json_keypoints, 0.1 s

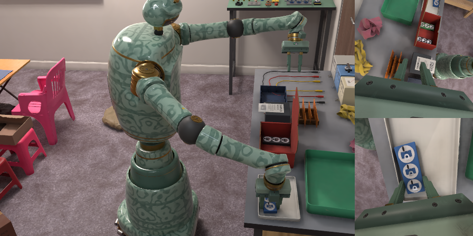R 549 -468 20, -4 16 -99, 99 11 -2, 45. L 646 135 264, 1 -54 -84, -100 -1 0, 33. Base. Camera 476 -1497 1030, -19 83 -53, 98 18 -6
{"right": {"points": [554.2, -486.7, 138.5, 517.1, -471.2, 20.9, 581.8, -464.2, 19.4]}, "left": {"points": [645.4, 200.2, 364.7, 619.7, 134.9, 263.8, 672.7, 135.3, 264.0]}, "base": [0.0, 0.0, 0.000]}

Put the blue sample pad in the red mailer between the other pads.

{"right": {"points": [553.8, -484.5, 146.2, 519.7, -468.4, 28.5, 578.6, -462.6, 27.1]}, "left": {"points": [645.6, 200.3, 364.4, 620.0, 134.9, 263.5, 673.0, 135.3, 263.7]}}
